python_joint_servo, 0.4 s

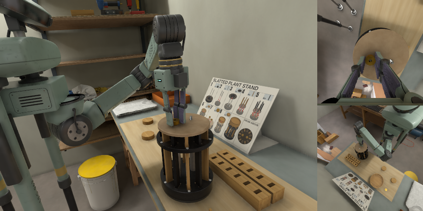R joints -31 107 56 112 59 113 158, 549 -178 1068, 0 -1 -100, 94 34 0, 25. Torso joints 613. Base. Camera 382 -645 1272, 24 92 -31, 96 -28 -9
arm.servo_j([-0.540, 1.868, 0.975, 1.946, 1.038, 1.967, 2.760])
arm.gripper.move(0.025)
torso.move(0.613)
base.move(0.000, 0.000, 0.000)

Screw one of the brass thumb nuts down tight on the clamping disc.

arm.servo_j([-0.583, 1.937, 1.013, 1.949, 1.004, 1.902, 2.490])
arm.gripper.move(0.035)
